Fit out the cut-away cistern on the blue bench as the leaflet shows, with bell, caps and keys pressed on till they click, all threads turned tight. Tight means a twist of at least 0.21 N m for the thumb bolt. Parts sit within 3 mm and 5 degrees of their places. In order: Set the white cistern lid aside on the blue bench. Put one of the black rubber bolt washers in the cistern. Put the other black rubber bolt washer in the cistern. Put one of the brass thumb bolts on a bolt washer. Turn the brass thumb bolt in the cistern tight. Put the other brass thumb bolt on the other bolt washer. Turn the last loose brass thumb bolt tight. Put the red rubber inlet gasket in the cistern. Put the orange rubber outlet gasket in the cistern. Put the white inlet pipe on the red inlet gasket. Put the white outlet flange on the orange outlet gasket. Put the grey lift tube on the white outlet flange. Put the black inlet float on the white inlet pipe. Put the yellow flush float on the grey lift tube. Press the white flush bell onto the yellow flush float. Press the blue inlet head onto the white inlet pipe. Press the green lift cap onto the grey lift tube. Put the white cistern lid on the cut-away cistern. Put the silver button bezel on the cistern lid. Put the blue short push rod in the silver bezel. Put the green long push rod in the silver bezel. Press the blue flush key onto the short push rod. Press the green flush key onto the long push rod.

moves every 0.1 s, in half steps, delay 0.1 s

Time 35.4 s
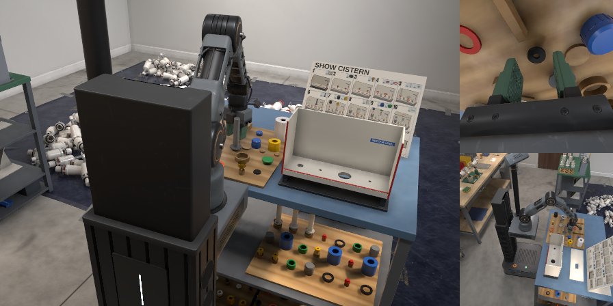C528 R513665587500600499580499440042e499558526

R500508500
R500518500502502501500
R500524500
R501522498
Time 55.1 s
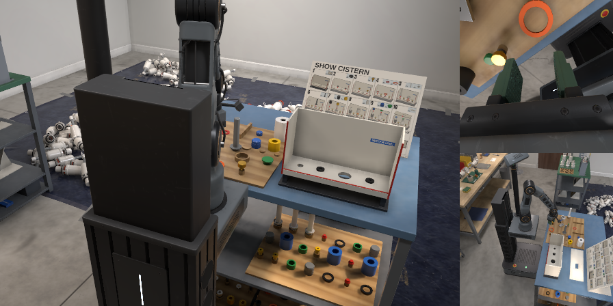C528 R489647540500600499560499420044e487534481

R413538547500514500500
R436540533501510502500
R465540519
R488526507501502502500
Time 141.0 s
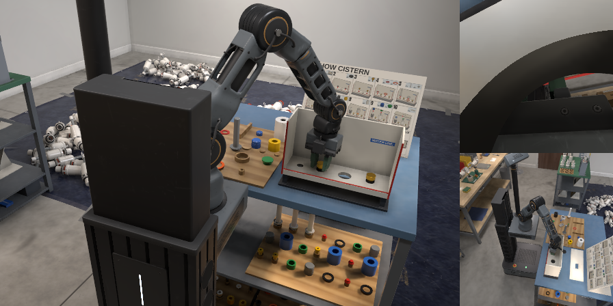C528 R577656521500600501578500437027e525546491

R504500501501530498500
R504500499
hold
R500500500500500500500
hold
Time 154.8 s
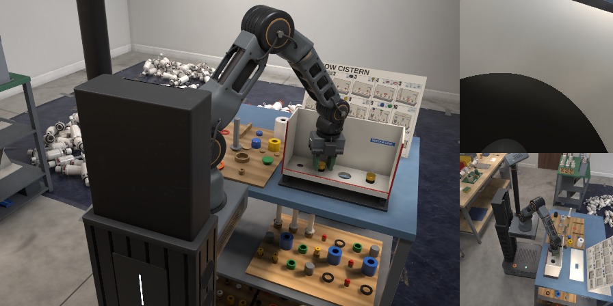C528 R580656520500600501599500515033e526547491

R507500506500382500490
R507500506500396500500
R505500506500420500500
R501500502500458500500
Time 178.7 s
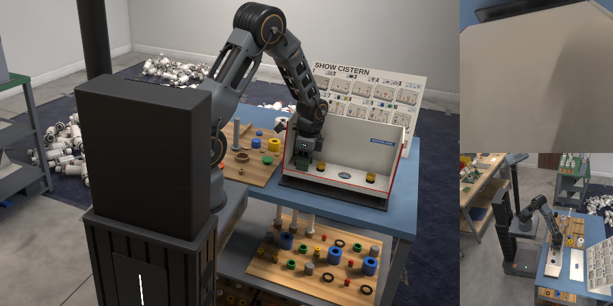C528 R567660528500600500538500592046e521546495

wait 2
R500476500
R500450500
R500420500
R499400498
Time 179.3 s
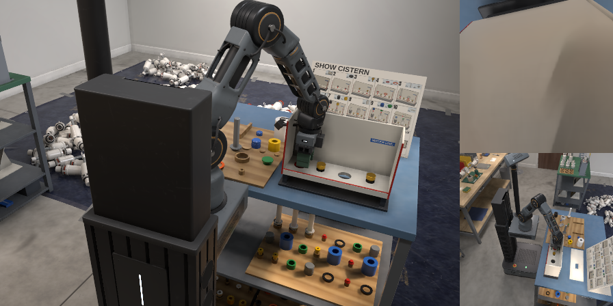C528 R567655528501600500538500592046e519544493

R493390489
R483394478499502502500
R470416462499514502500
R454442443499526502500
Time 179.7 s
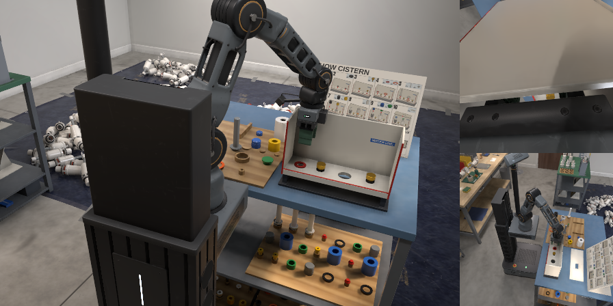C528 R566633526501600500538500592046e507537484

R441470424500532500500
R431488415500536500500
R423500423499538502500
R418504447499536502528
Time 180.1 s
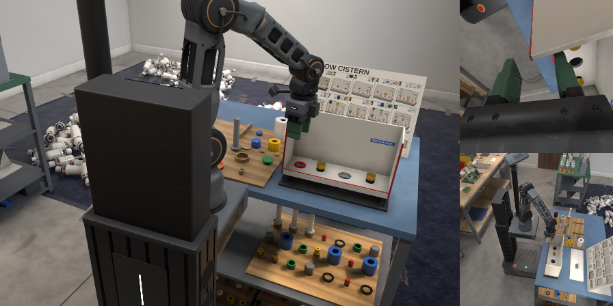C528 R554625512501600501557499582046e491533472

R411514492498536501500
R408524535498534501500
R412534559499534502500
R414538566500534500500
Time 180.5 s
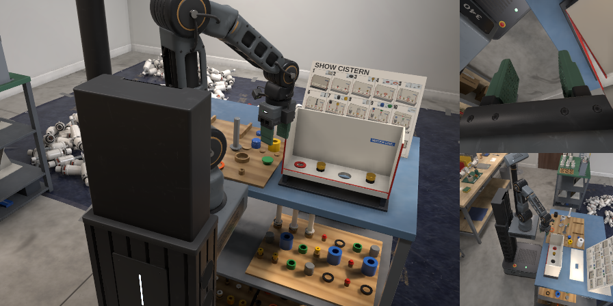C528 R536627509500600500576500565059e479533464

R414540566499534502500
R413540568501532502500
R414540566502532501500
R414542566502534501500
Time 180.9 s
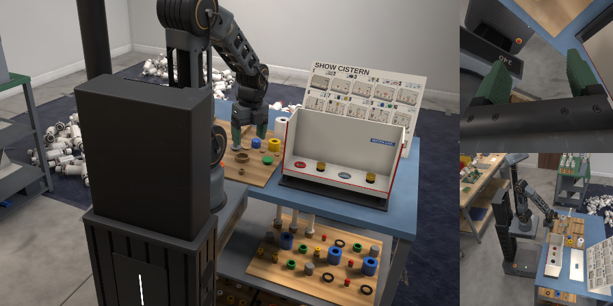C528 R519635522500600499589500545074e484533465

R419550562501536502500
R427566558501534502500
R443584546501524502500
R459594532
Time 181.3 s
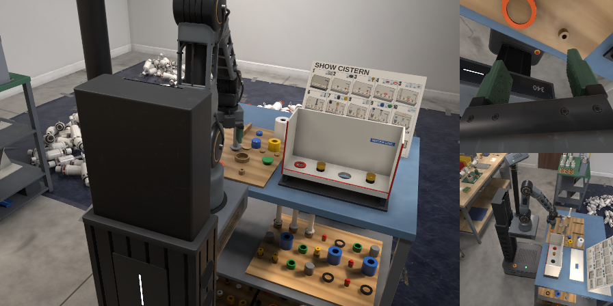C528 R502645535500600499597500522074e488533479

R479584515
R492562506
R498534499
hold
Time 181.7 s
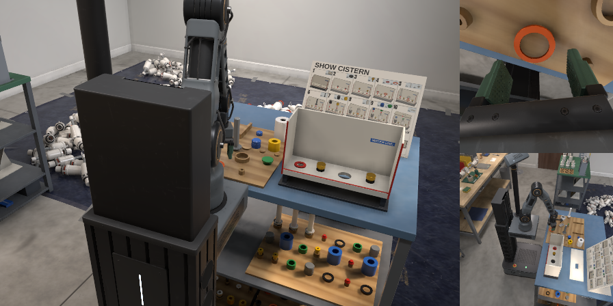C528 R497662539500600500598500518074e491538497

hold
R500500500
R499504502
R499514502
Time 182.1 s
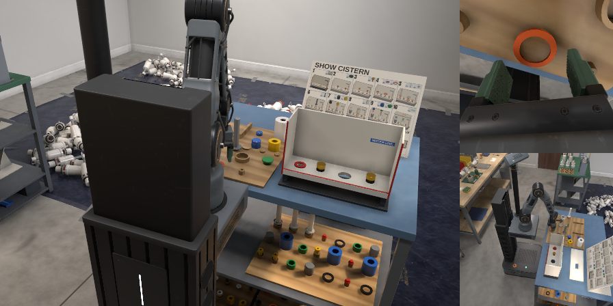C528 R497663539499600500598501518074e491539499

R499524504501500498500
R499528502
R498528501
R500518500
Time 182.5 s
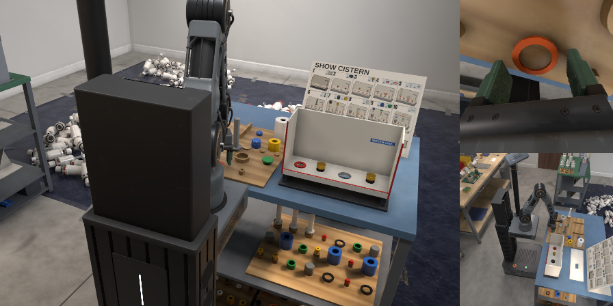C528 R496668540500600500598500518074e491541503

R500506500
hold
R500498500500500500460
R500500500500500500460
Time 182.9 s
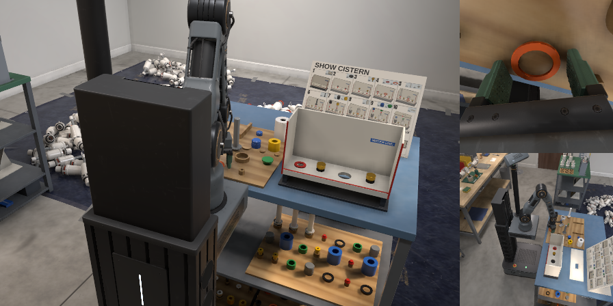C528 R496670540500600500598500518074e491542506

R500500500500500500460
hold
hold
R500500500500500500464
hold
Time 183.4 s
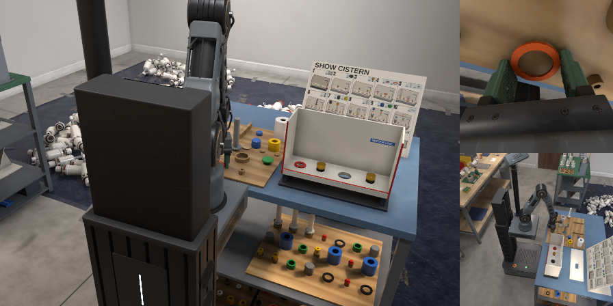C528 R496670540500600500598500518056e491542506

hold
hold
hold
hold
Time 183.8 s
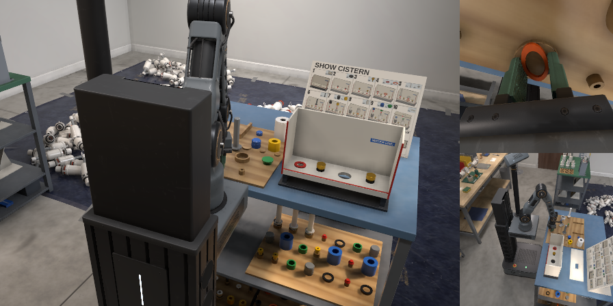C528 R496670540500600500598500518031e491542506

hold
R500480500
R500454500
R500424500500500500497
R502404499
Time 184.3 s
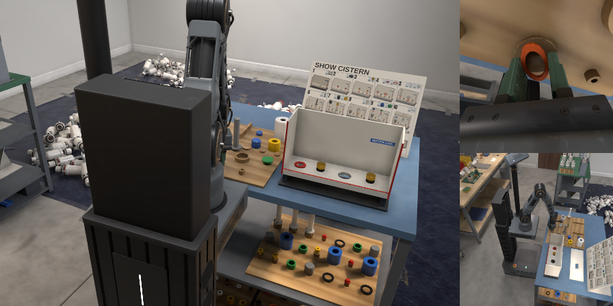C528 R496665540500600500598500518031e491540501

R514396489
R530404477498504499500
R552426459498510499500
R570446446498514499500
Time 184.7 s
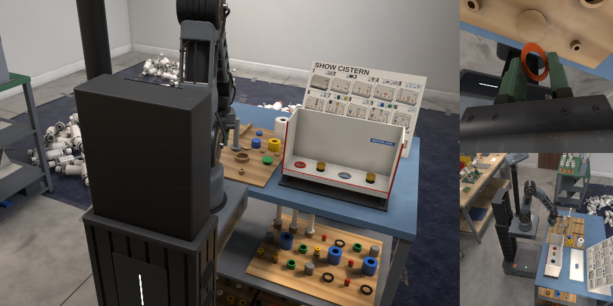C528 R499645537500600500599500517031e488534480

R579462436500514500500
R584470435500516500500
R584472433498516499500
R586474434498516499500
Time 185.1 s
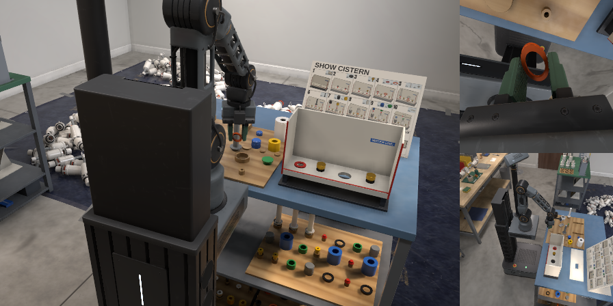C528 R515636525500600501600500507031e484533466

R586474436498514499500
R587478438498514499500
R594480442499516498500
R599484448499516498500
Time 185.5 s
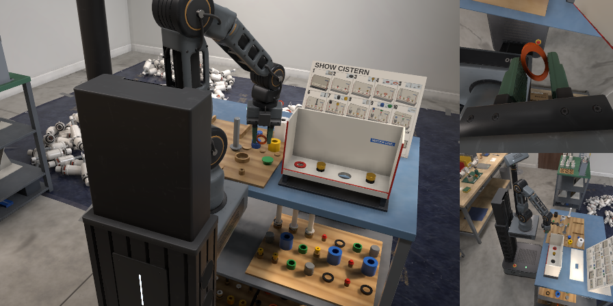C528 R532630512499600501600501497031e480533464

R602488457498516499500
R605492462498516499500
R608498467498514499500
R610500474499514498500
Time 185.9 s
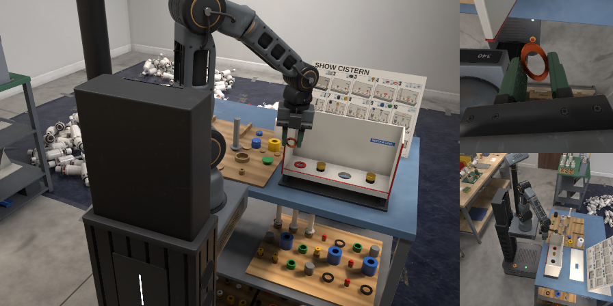C528 R553627503499600500599501485031e489533471

R610500487499516498500
R610500501499518498500
R605502527498518499500
R594506551500516500500
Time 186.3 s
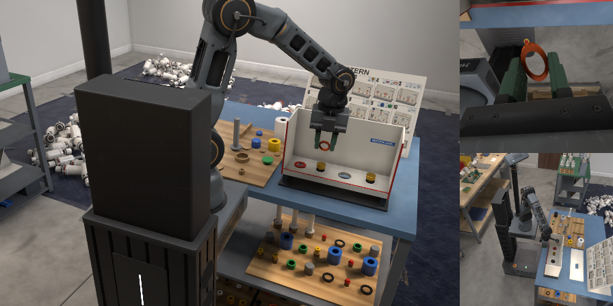C528 R576627500500600500597500474031e506536476

R579518563501516498500
R565534563501514498500
R545554547
R525568528501504498500
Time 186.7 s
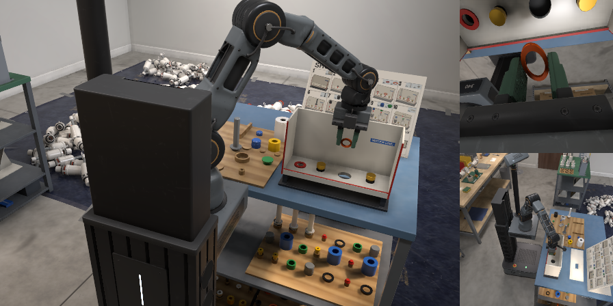C528 R592630511499600499593500464031e522543483

R512576510
R505578504
R502568501
R498552499
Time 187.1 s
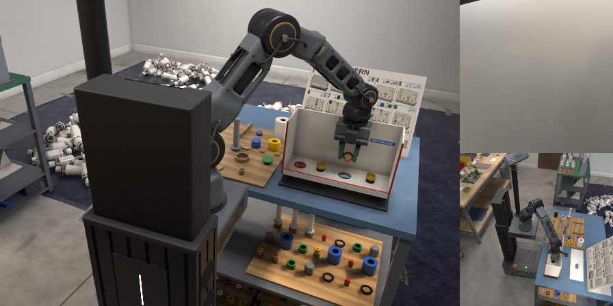C528 R596645515500600499593500462031e530549488

R498528499
hold
hold
R502514501
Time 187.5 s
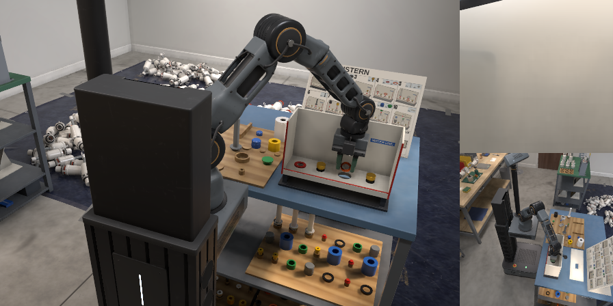C528 R596652515500600500593500462031e533551489

R502526501
R502530501
R502526501
R502522501
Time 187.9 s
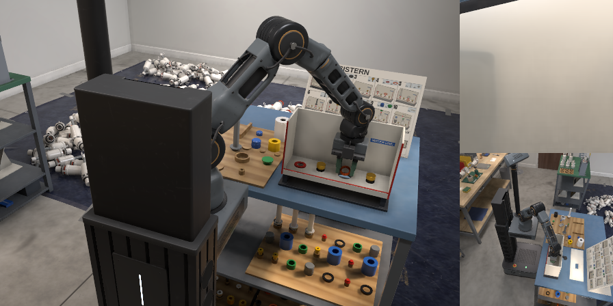C528 R596656515500600500593500462031e535553490

R502516501500500500536
R500508500
hold
hold
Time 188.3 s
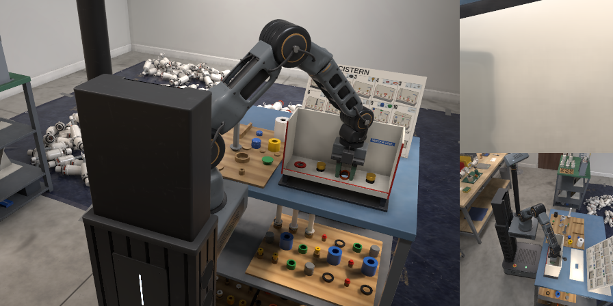C528 R596660515500600500593500462031e536554490

hold
hold
hold
hold
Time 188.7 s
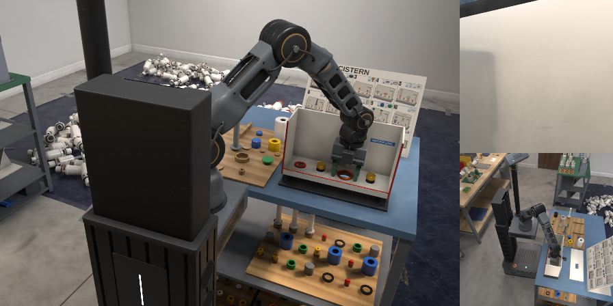C528 R596660515500600500593500462059e536554490

hold
hold
R500478500
R500452500
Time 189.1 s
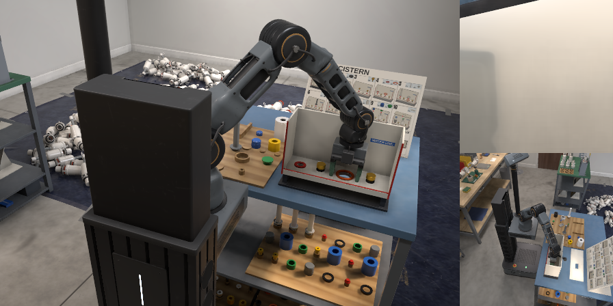C528 R596660515500600500593500462067e536554490

R500420500
R500400500
R502388501
R500386500
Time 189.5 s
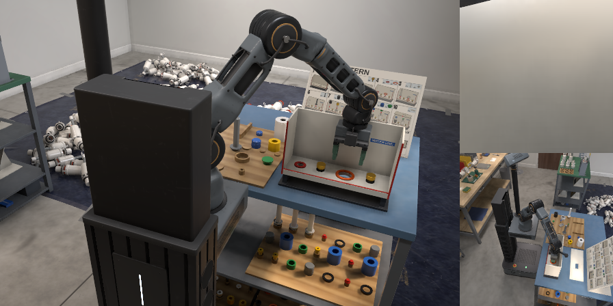C528 R596642515500600500593500462067e530549488

R498388501
R492390506499500502470
R472402519499498502500
R451418533500496500500
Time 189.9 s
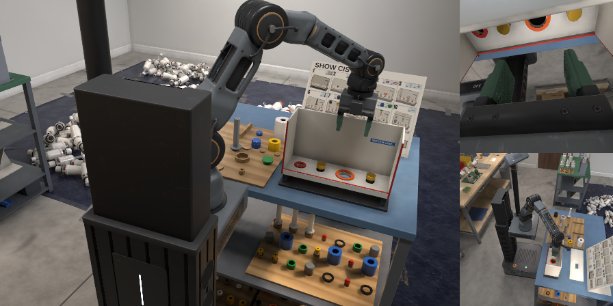C528 R595619516500600500593500462067e522543484

R426452547500494500500
R413482556500492500500
R407504560499492502500
R405510560499492502500
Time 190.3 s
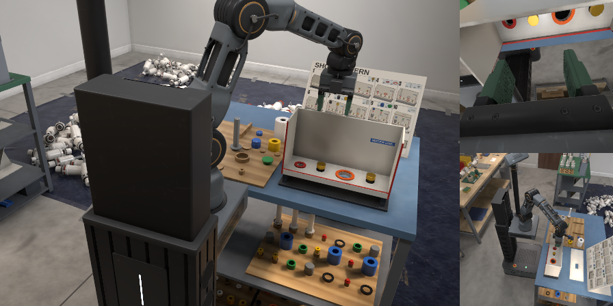C528 R579610526501600499594499467062e510538483

R405514560500492500500
R405514562502492501500
R405514562502492501500
R405514562499492502500
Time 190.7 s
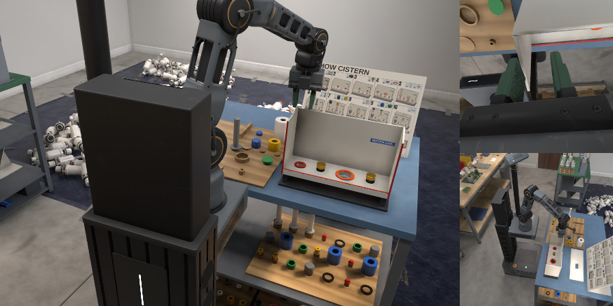C528 R559613538500600499596499472037e501535483

R405514562499492502500
R407514560502492501500
R405514560502492501500
R405512560502492501500
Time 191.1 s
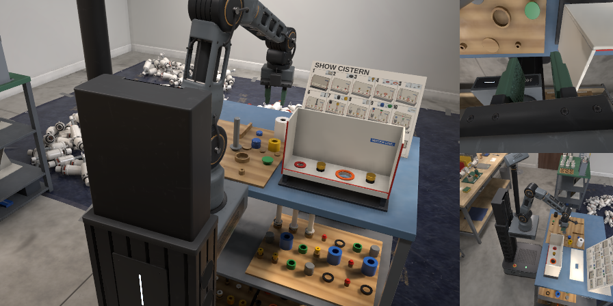C528 R539615551501600499597499478037e496535484

R407514562499492502500
R407514562499492502500
R407514562502494501500
R405514560502494501500
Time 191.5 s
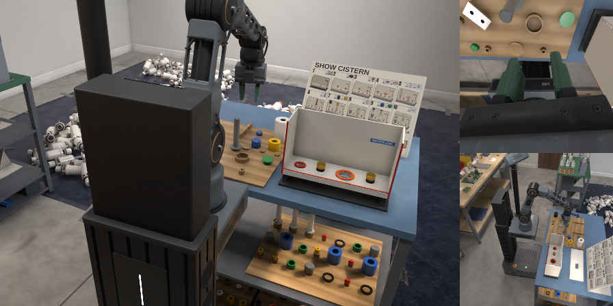C528 R519618563500600499599499483037e494535488

R405514562501492502500
R406514564499492502500
R406514564500492500500
R404514563502492501500
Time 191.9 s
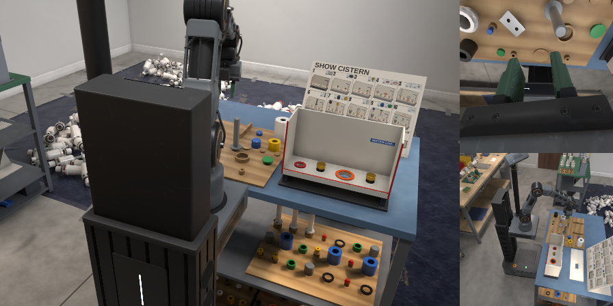C528 R500620576500600499599499488037e490538497

R405514562502492501500
R407514562501492502500
R407514562501492502500
R404514563502492501500
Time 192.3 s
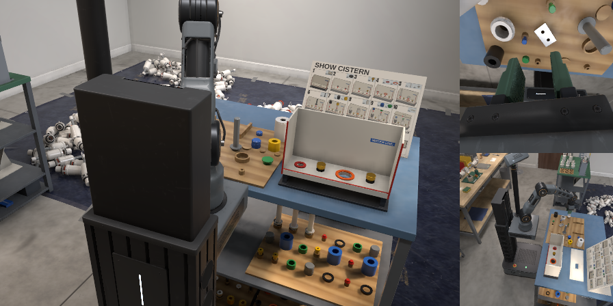C528 R480623588500600499600500494037e485542507

R405514562500492500500
R412516559500494500500
R437526544501496502500
R465532525
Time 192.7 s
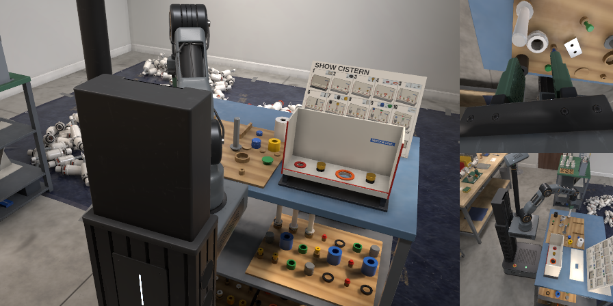C528 R461626600501600499600499499037e477551519

R486524511502498501500
hold
R500502500500500500500
hold
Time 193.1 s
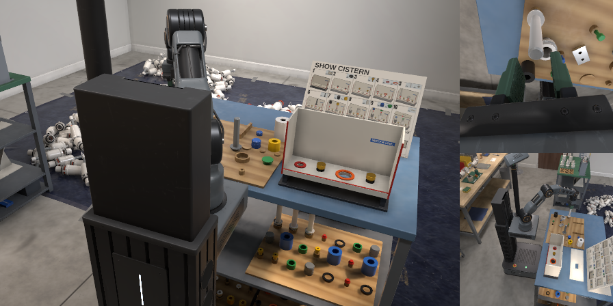C528 R458630602500600500600500500037e475555523

R502502501
R500514500
R501528498
R500534500
